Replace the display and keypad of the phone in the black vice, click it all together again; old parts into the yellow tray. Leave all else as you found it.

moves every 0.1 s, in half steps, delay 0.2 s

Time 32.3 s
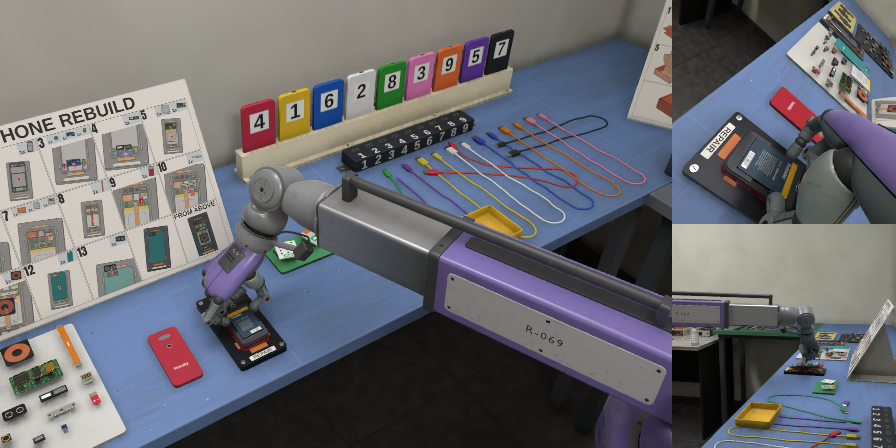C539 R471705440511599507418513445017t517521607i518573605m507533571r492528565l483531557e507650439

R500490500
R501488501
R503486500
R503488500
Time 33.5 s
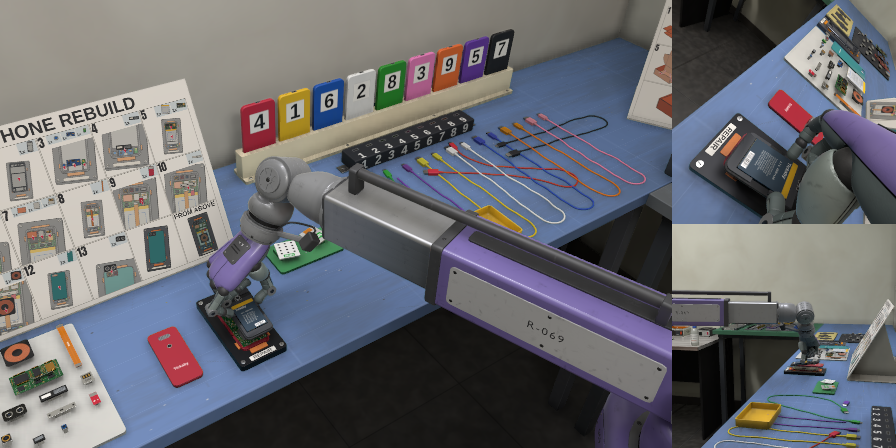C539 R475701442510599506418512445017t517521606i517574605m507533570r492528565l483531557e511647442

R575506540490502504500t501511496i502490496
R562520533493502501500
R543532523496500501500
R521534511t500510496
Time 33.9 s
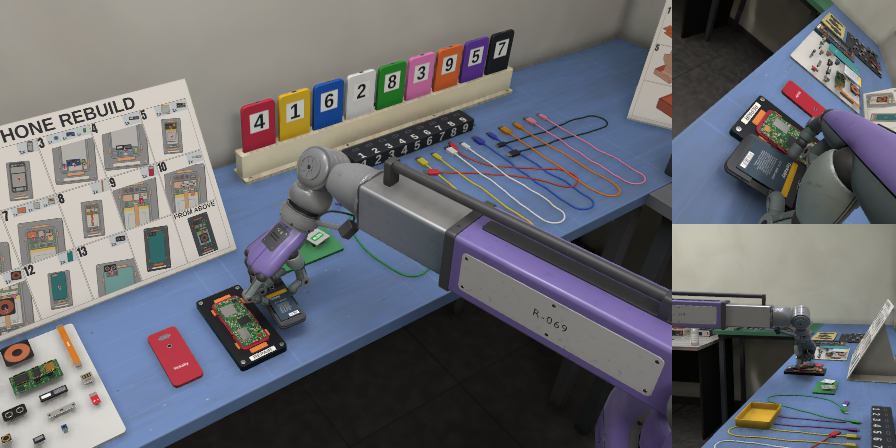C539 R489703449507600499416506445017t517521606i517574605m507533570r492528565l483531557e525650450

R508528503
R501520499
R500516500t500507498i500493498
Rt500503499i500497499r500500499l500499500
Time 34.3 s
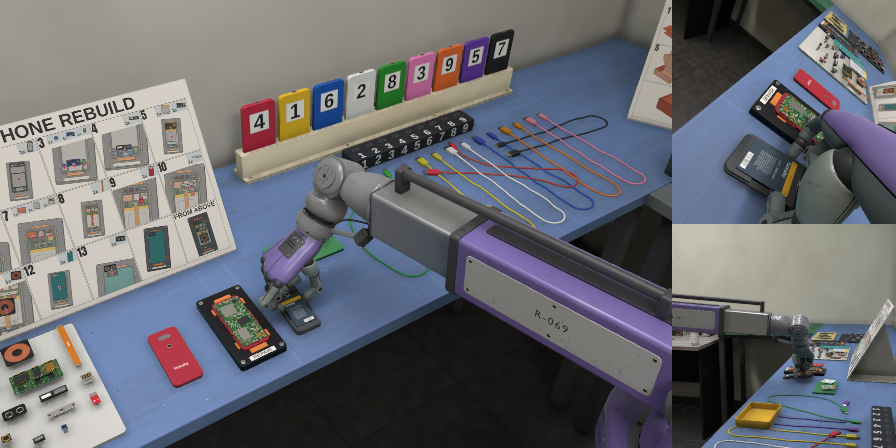C539 R492710450507600499417505445017t517521606i518574605m507533570r492528565l483531557e527656451

R500498500t500499500i500501500r500500501l500500501
R501492499r499500500l500501500
R501492499t500498501r500500499l500501500
R501494499t499496501i499505500m500501507r500500503l500501504
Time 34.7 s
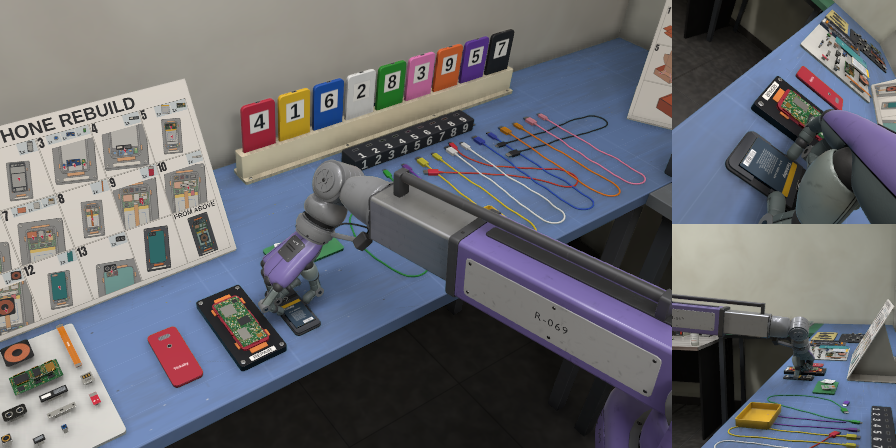C539 R492710450507600499417505445018t517520606i517574605m507533570r492528565l483531557e527656452

Rm500502509l500500508
Rm500502509r499502509l500500510
Rm500502508l500500506
R500496500m499502507r500501504
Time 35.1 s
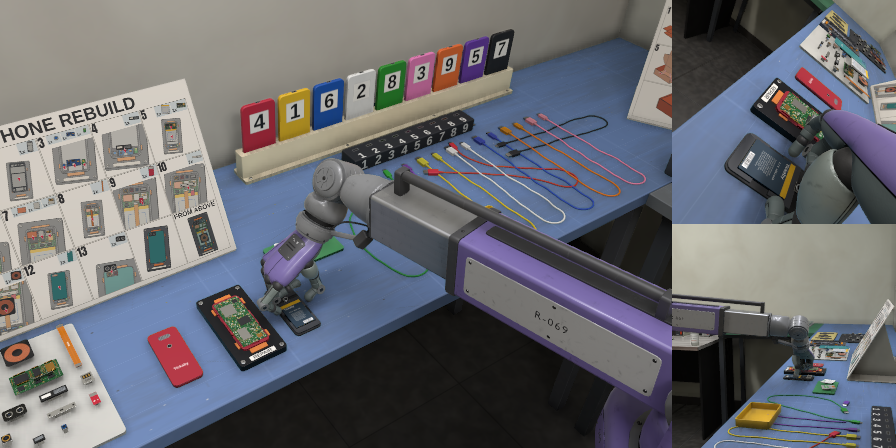C539 R492710450507600499417505445025t516517607i516579605m507534578r492529570l483532563e527656451

R500488500m499501506r500501503l500500502
R497480500t500502499i500498500m500501504r500501503l500501505
R485468495t500503499
R465462491500500503500t501508498i501492498m500499498r500500498l500500501
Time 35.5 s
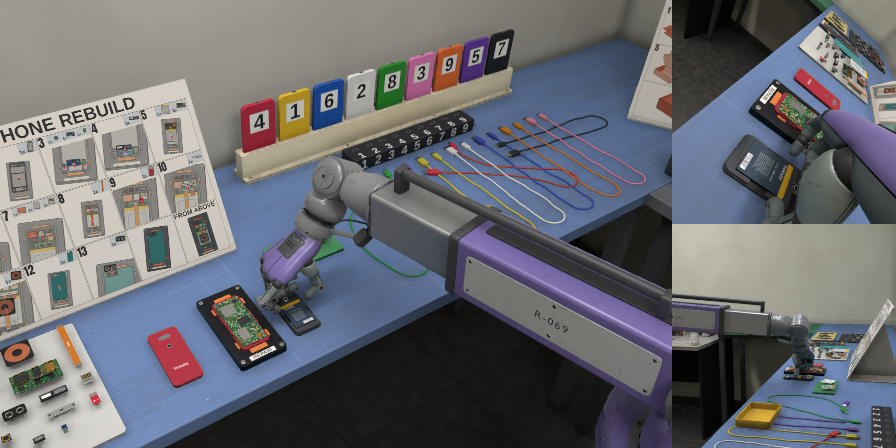C539 R492708450507600499417505445025t516517607i516579605m506536586r492531576l482532568e527654451

R440470485501500507500t500501500i500498500m500501500r499500500l500500501
R423488481501500510500t500499500i500501501m500500501
R417500478499498511500r500500501
R426508481499498511500m500500501
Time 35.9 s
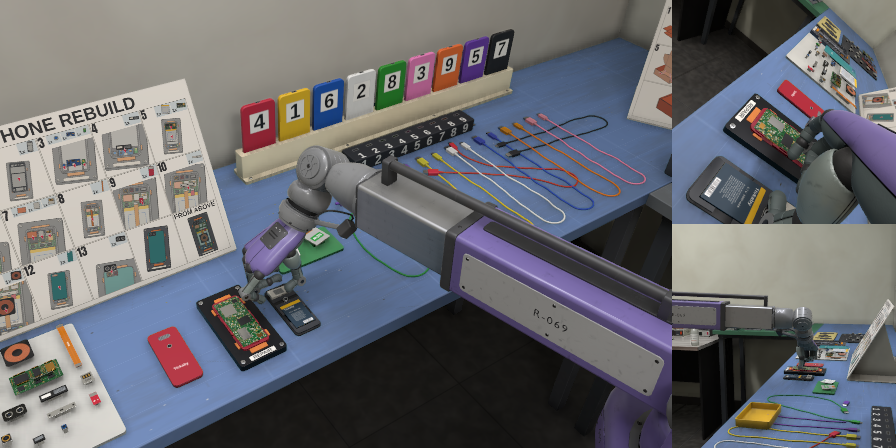C539 R480702448504600499417503445020t516520606i517575605m506536586r491531578l482532569e518650449

R451516488l500500501
R472524493
R490522498
R499516499
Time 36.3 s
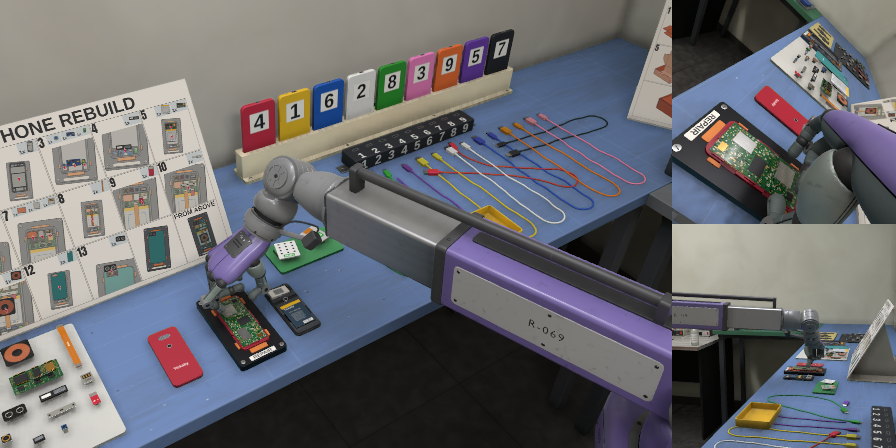C539 R468706445499600499417499444022t516519606i517577606m506536587r491531578l482532570e509654448

R503508500
hold
hold
Rt501501499i500498499
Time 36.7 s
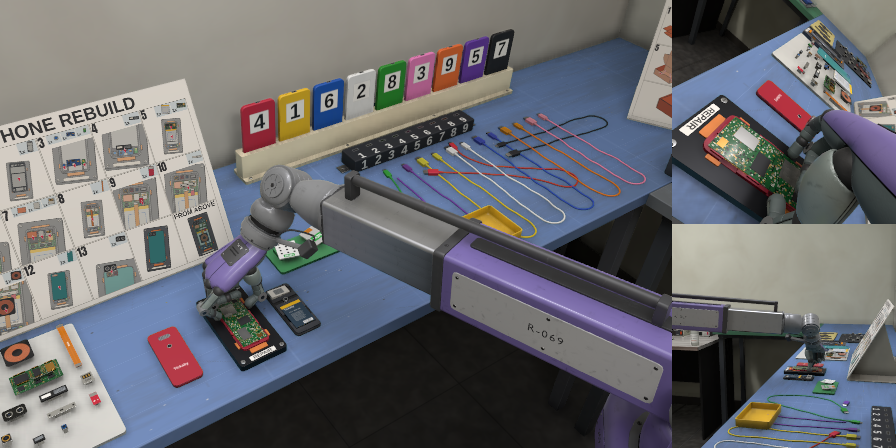C539 R468708445499600499417499444022t516519606i517577606m506536587r491531578l482532570e509656448

Rt501504498i500495500
Rt501504498
Rt500504499i500498500
Rt500501500
Rt500504499i501495498m500500498r500500498l501500499
Rm500499497r500499497l501500498
Rt500505499m500499496r500499496l501500497
Rt500506498i500495499m500499496r500499496l501500497
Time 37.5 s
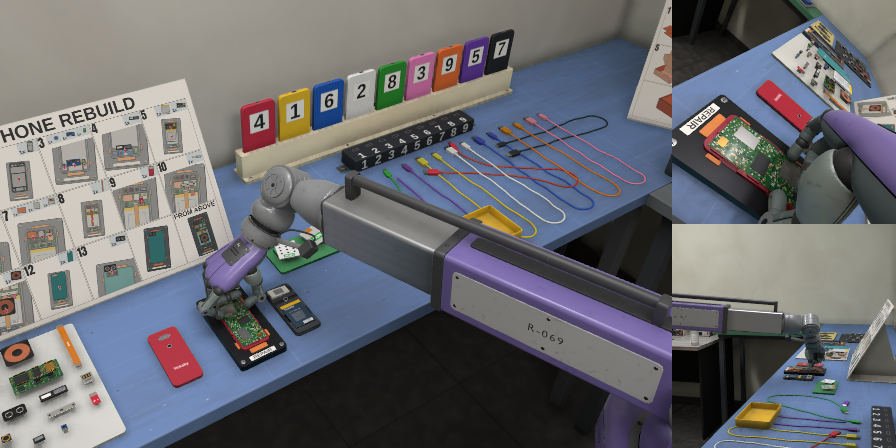C539 R468708445499600499417498444017t517522605i517573605m506536586r491531578l482532570e509656448

Ri501494499m500499496r500499496l501500497
Rt500507498i501493498m500499496r500499496
Rt500508498i501492498m500499497l501499498
Rt500509497i501492497m500499497r500500497
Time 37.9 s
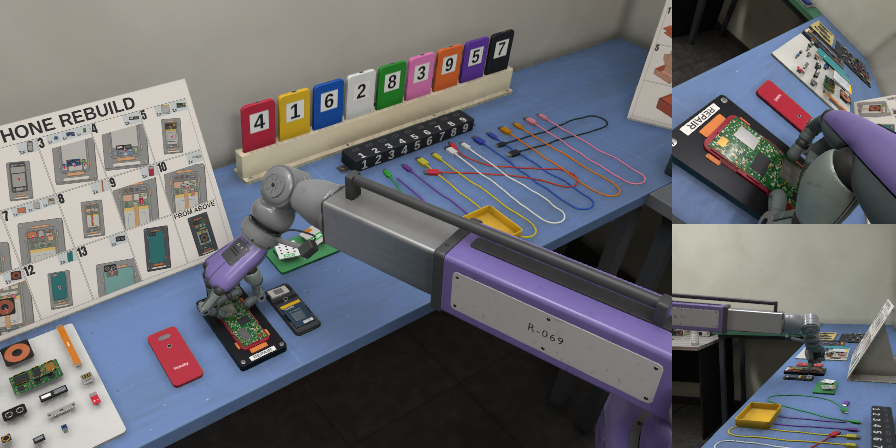C539 R468708445499600499417498444016t517522605i517572605m507535581r492530573l482532565e509656448

hold
Rt501510497i502490497m500499498r500500497l501500498
R500498500
R501496499t501512496i502489496m500500498r500500496l501500498
R501496499
Rt501514495i502487495m500500497r500500497l501500499
R501494499
Rt501515494i502486494m500499497r499500497l501500499
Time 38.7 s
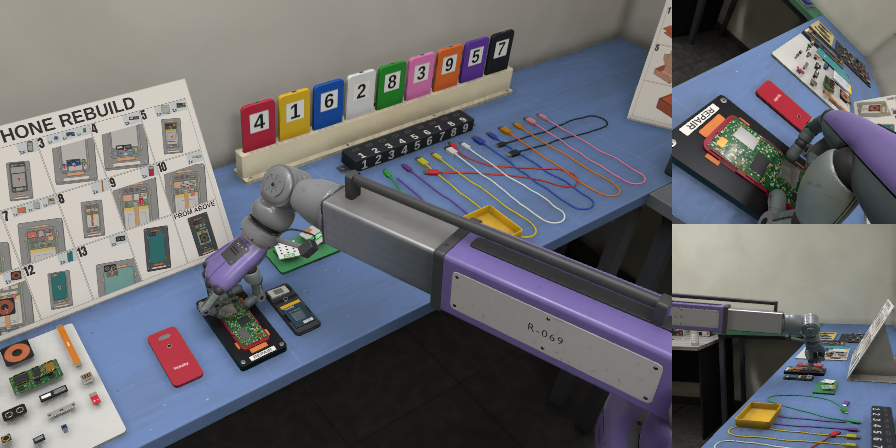C539 R468708445499600499417498444015t517522605i517572605m507533575r492529568l483531560e509656448

R501492499
Rt501516493i502485493m500500498r500500496l500500499
R503490500
Rt501517493i503484492m500500498r500500497l501500499
R500494500t501512496i501491496l501500499
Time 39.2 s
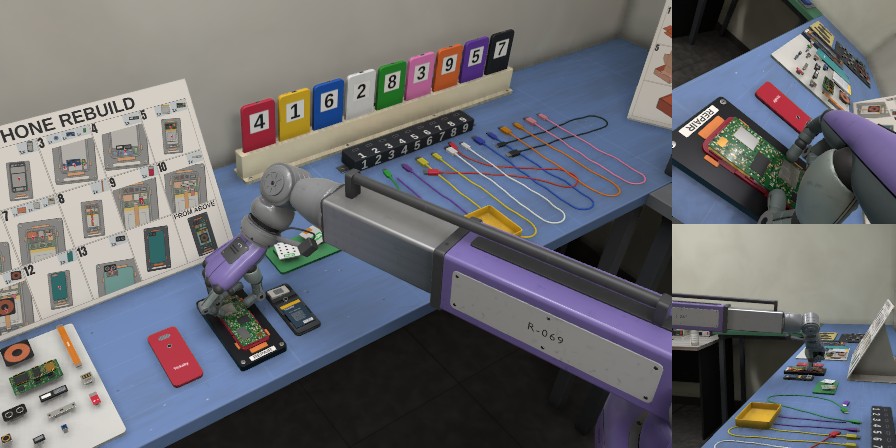C539 R468707445499600499417498444012t517524605i517570605m507533572r492529566l483531559e509655448

R500494500t499492504i498508506m500502511r499501509l500501509
R501494499t499489505i498510506
Ri498510505l500501508
Rr500501503
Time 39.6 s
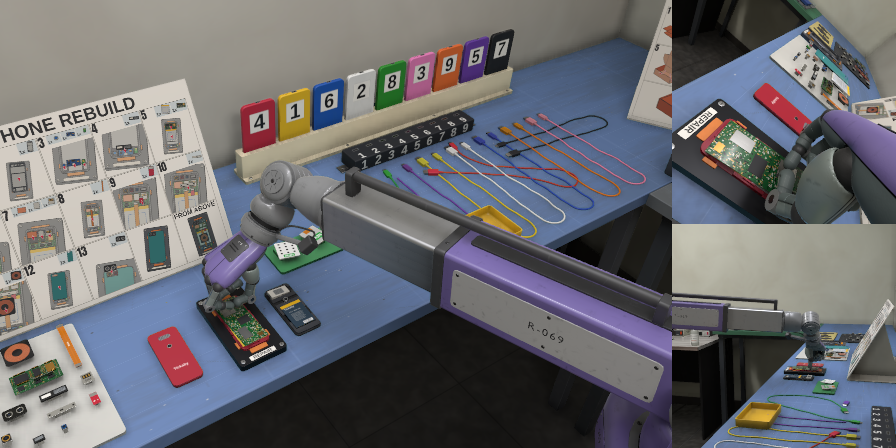C539 R468706445499600499417498444000t518536601i519560602m507533577r492529569l482531562e509654448

Rm500501503r500501503l500501502
Rt500496500i499504500r500501503l500501502
Rt500493501i499507500m500501503l500501502
Rt499491502i499510500m499501503l500501503
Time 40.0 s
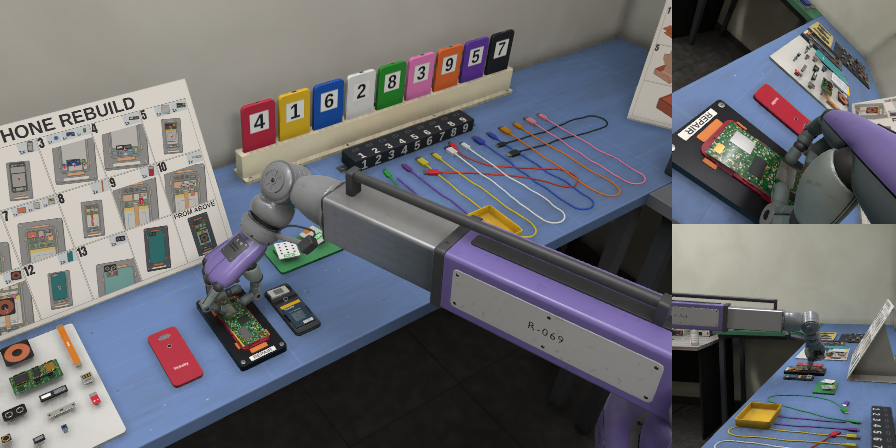C539 R468706445499600499417499444009t517528604i518568605m507535584r492531576l482532568e509654448

Ri499507500r500500501
hold
hold
hold
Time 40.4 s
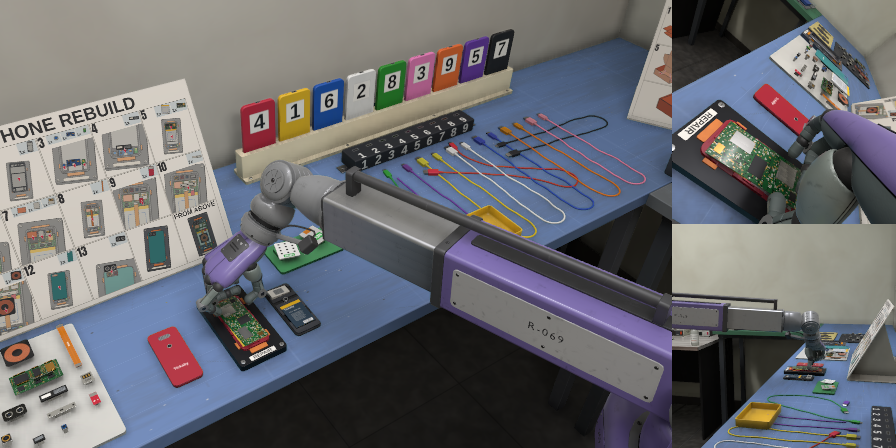C539 R468706445499600499417499444023t516519606i516577605m506536587r492531578l482533570e509654448

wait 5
R500498500500496500500
R499500499501490499500
R499504499501490499500
R500510500500494500500
R503508500
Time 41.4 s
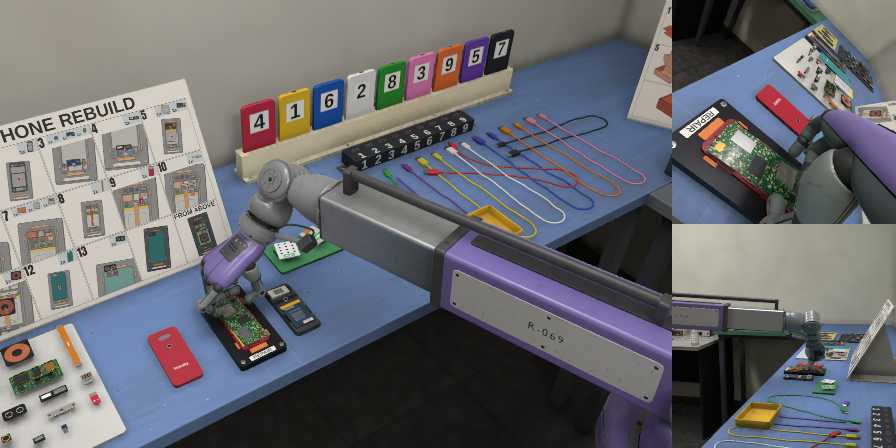C539 R468707445500600500420499440023t516519606i516577605m506536587r492531578l482533570e507654449

hold
hold
Rt500502499i500498500
Rt501504498i501495500
Rt501504498
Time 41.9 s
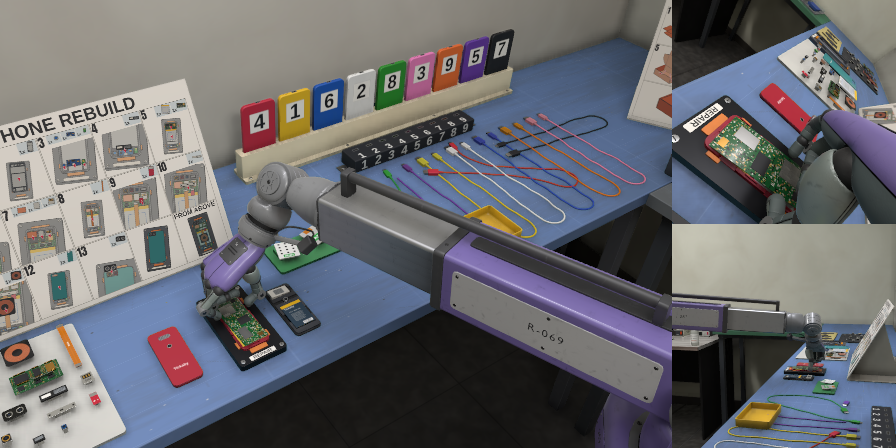C539 R468708445499600499421499439022t516519606i516577605m506536587r492531578l482533570e507655449

Rt501505499i501495500
Rt500501500i500495500
Rt500502500i500499500r500500499
Rt500505499i500496499m501499497r500499497l501499498
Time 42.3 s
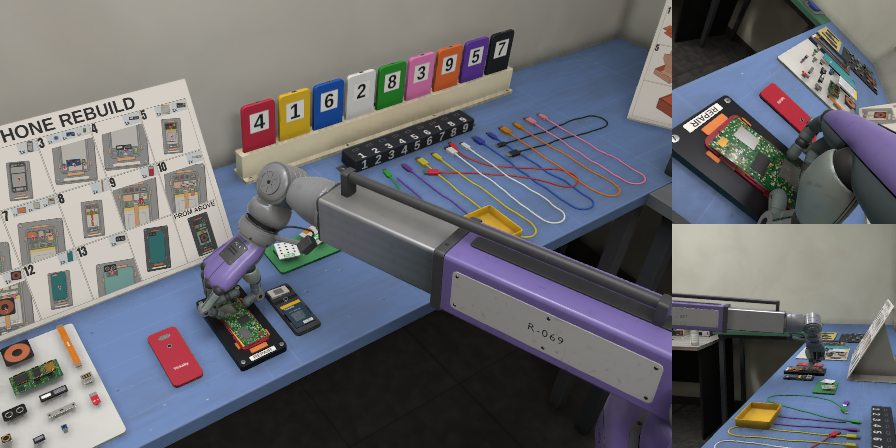C539 R468707445499600499420499439017t517522605i517572605m506536587r492531578l482533570e507655449

Rt501508498i501494498m501498496r500499496l501499496
Rm500498496r500499496l502499496
R500500500i501493497m500498496r500499496l502500496
Rt500508497m500498496r500499496l502500496
Rm500499496r500499496l501499496
Ri501493498m500499496r500499496l500499496
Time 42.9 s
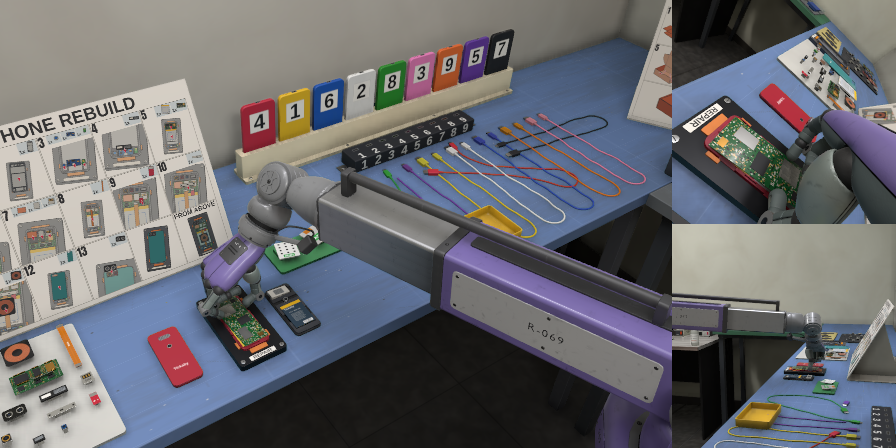C539 R468708445499600499421499439015t517523605i517572605m507533580r492530572l484531563e507655449

Rm500499496r500499496l500499496
R500496500m500499496r500499496
R501492499m500499496r500499496l501500497
R501488499m500500496r500500496
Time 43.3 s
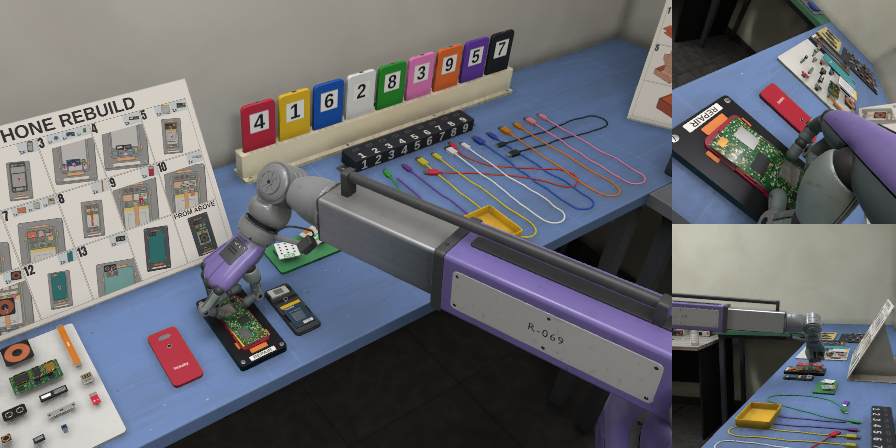C539 R468707445499600499421499439014t517523605i517573605m507532576r492529569l483530559e507655449

R500486500
R500486500
R503486500t501507498i501492497m500501498r500500497l500501500
hold
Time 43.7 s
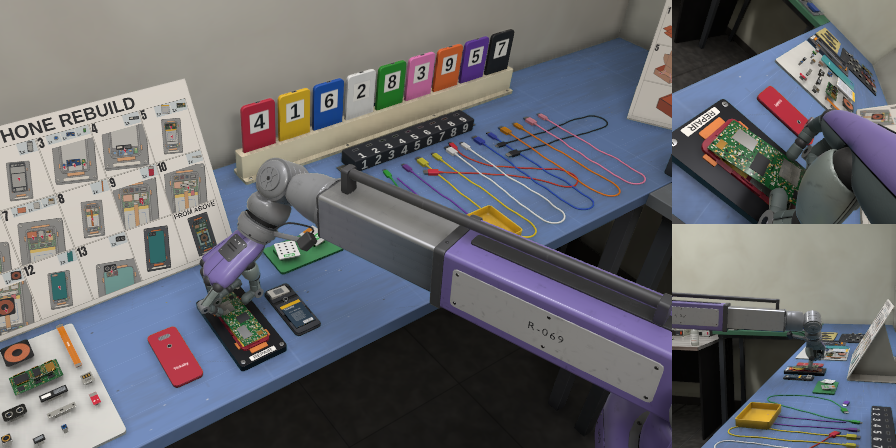C539 R468705445499600499421499439014t517524604i517573606m507532572r492528566l484531557e507653449

hold
hold
hold
R506492503
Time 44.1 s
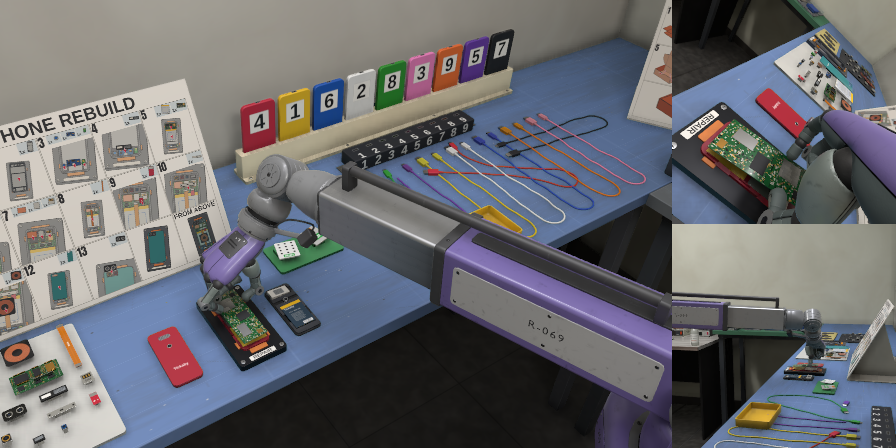C539 R468704445499600499421499439014t517523604i517573606m507533570r492528564l483531556e507653449

R512486508
R530484518
R550486528500502500500
R570490539
R583494549501504499500
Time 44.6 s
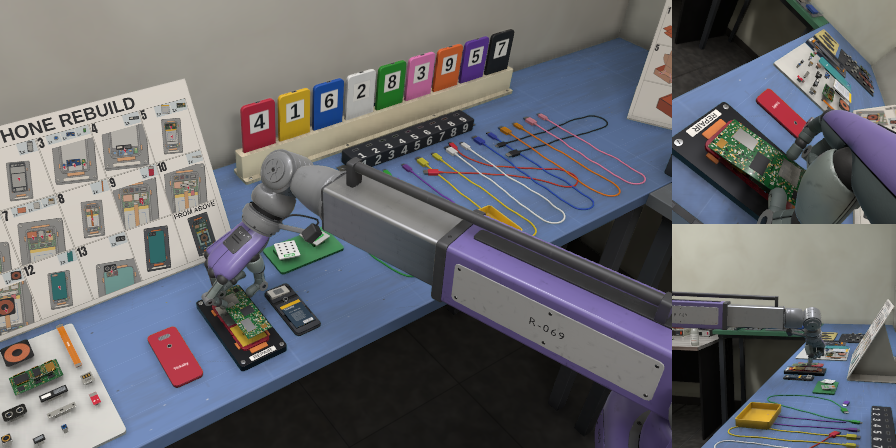C539 R472702447499600499420499440014t517523604i517573606m507533570r492528564l483531556e513651452

R590498554501504499500
R590500554501504499500
R583508549
R570516541500502497500
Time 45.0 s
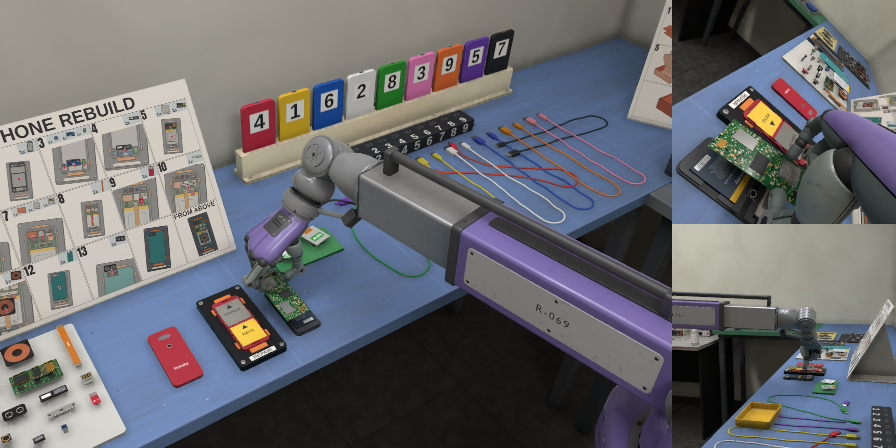C539 R489701457499600500419499442014t517523604i517573606m507533570r492528564l483531556e529650459

R552528531
R533536519
R515536508
R506528503
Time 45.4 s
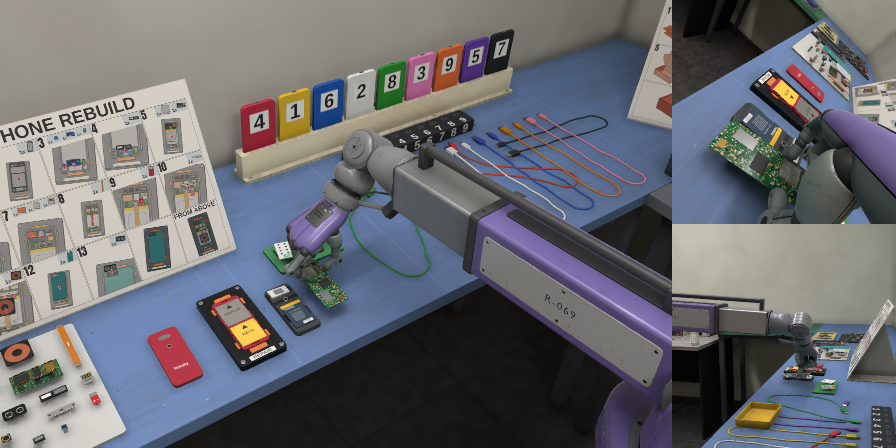C539 R502706465500600500418500443014t517523604i517573606m507533570r492528564l483531556e538655464

R500520500
R500514500t500505499i501494498
Rt500502499i500498499r500500499
R501502499t500499500i500501500r500500499l500500499
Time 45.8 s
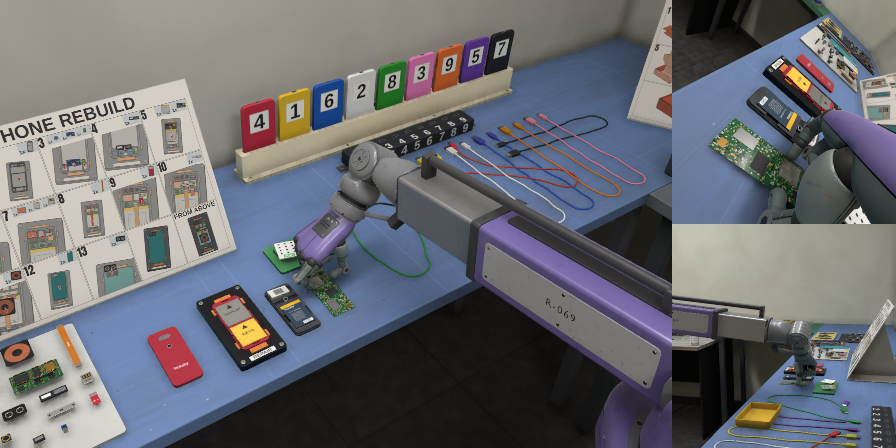C539 R503712466500600500418500443015t517523604i517573606m507533570r492528564l483531556e539659465

Rr499500500l500500499
Ri500502500r499500500l500500501
Rt500498501i500502501r500500501l500500501
Rt499497502i499505501r501500500
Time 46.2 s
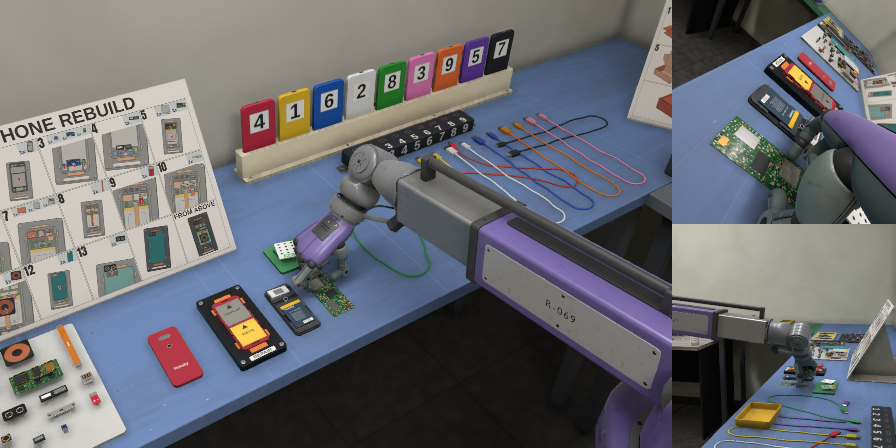C539 R503712466500600500418500443016t517523605i517573605m507533570r492528565l483531556e539659465

Ri499505501
Ri499506501r500500499
hold
Rt500498500
hold
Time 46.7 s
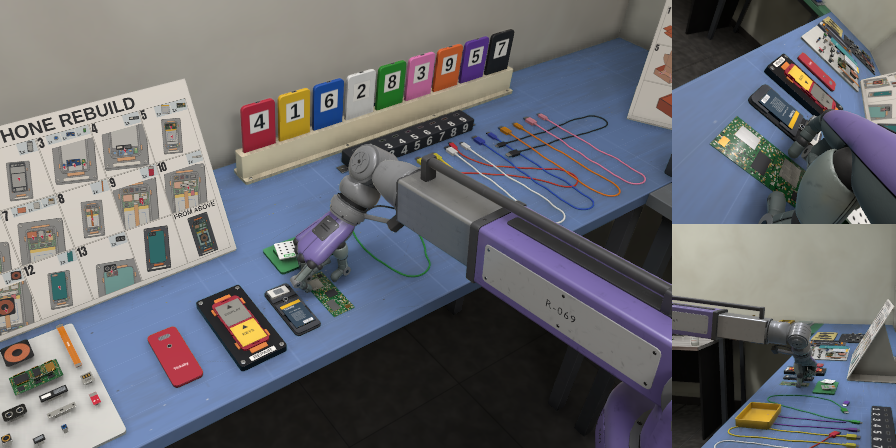C539 R504712466500600500418500443020t517520606i516578605m507533570r492528565l483531556e539659465

Rt500498500i500502501
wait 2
R500492500
R499482499t500498501
R490466492i500499500m500500504r500500503l500500504
R478456485t499500500m500502509r499501506
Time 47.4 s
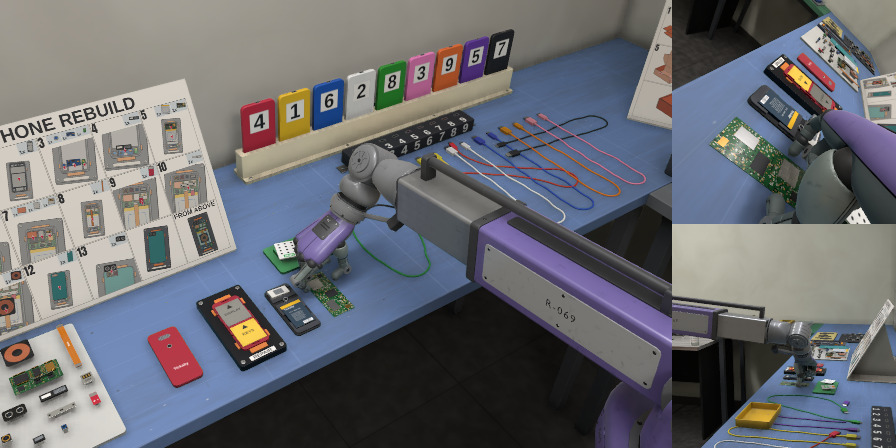C539 R503710466500600500418500443023t517519606i516580606m507533570r492528565l483531556e539657465

R455460471501502501500i500498499m500502509l500500506
R434472460m500503509r499502508l500500509
R420486451499502501500m500502507l500500505
R415494448m500501506r500502506
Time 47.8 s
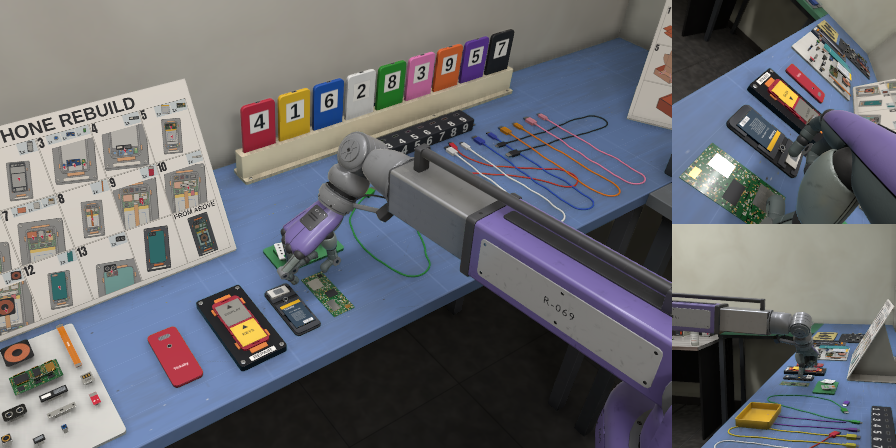C539 R495703461500600501418501443023t516518606i516578605m507535580r491529572l483531563e531651460

R415498448l500501502
R420500451m500500502l499501505
R430504459
R446506468
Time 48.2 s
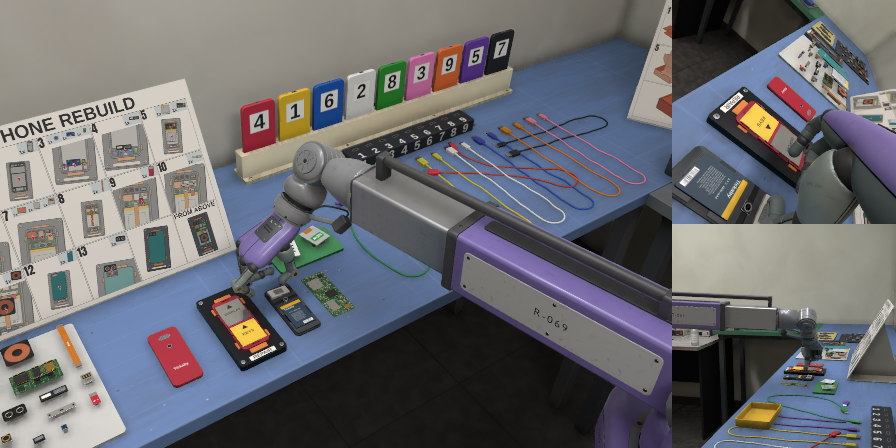C539 R477703450500600500417500444023t516518606i516578605m507536586r491531578l482532567e516651452

R467510479
R482510486
R493506495
hold
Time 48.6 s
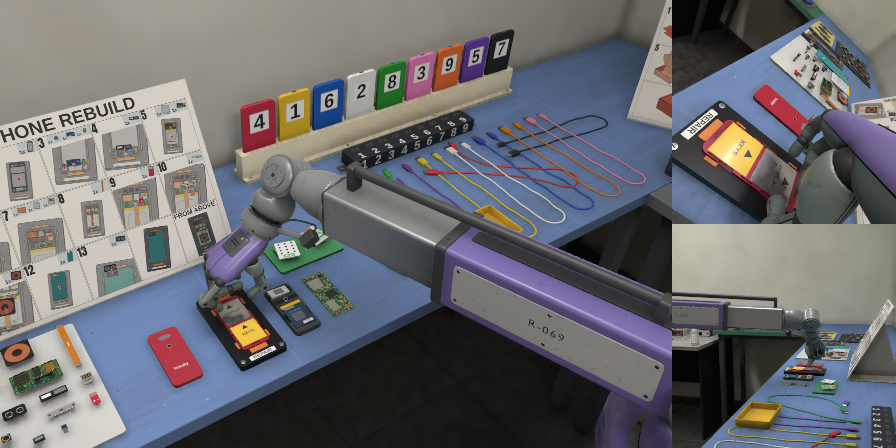C539 R468705445500600500417500444023t516518606i516578605m507536586r491531578l482532570e508653448

hold
hold
R503502500
R501508499500502503500t500503499i500497499m500500499r500500499l501500500
Rt501501499i500499500m500501501r499500500l501500501
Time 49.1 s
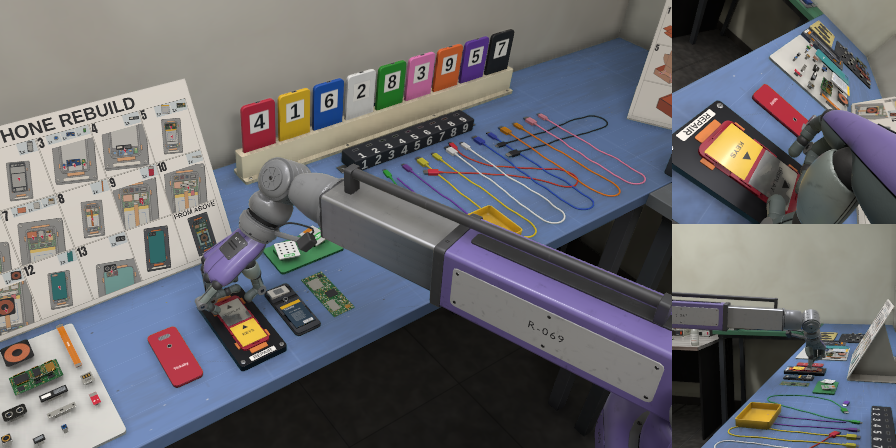C539 R468706445500600500417500444023t516519606i516578605m507536586r491531578l482532570e508653448

Rt500502500i500498500m500500501r500500499
R501504501t501504499i501495499m500499498r500499497l500500499
R503510500t500501500i500499500m499500500r500500499l500501501
R501512499m500501501
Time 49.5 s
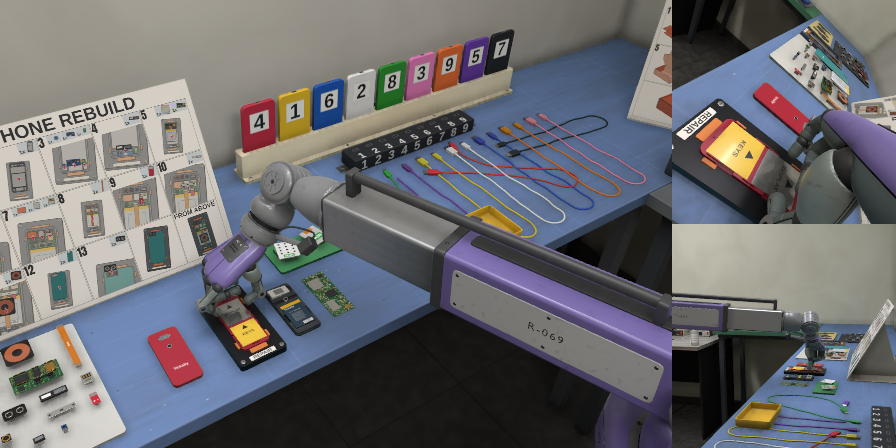C539 R468707445499600500417499445017t516522605i517574604m507535585r491531577l482532569e509655448

R501510499t500498500r500500501
R500506500
hold
Rt500501499i500499500
